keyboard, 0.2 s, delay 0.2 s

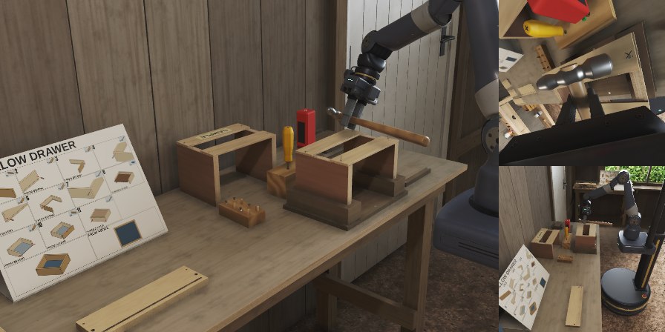R 255 496 1584, -37 88 -30, 67 48 56, 24. Base. Camera 714, -1 36 93, 100 3 0

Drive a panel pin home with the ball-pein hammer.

> d4 r5 w7 k5 e1 j6 x23
